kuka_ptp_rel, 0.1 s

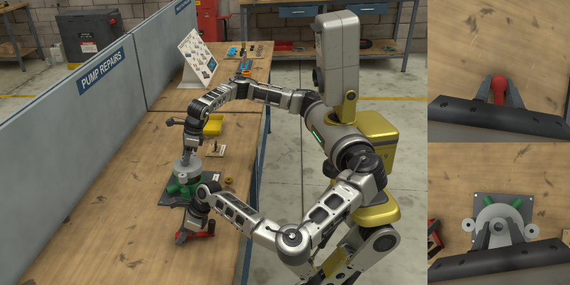R joints 101 31 -91 86 -96 85 56, 557 -134 982, 33 0 -94, -1 -100 0, 35. L joints 70 31 -70 88 -131 76 44, 598 135 866, 52 -6 -85, -15 -99 -3, 31. Torso joints 342. Base. Camera 517 1006 1725, -5 -86 -51, -99 11 -8

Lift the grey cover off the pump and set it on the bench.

R: PTP_REL {A1 1.05, A2 -0.21, A3 0.63, A4 -0.60, A5 0.83, A6 1.20, A7 -0.49}
R: GRIP(25.3)
L: GRIP(20.8)
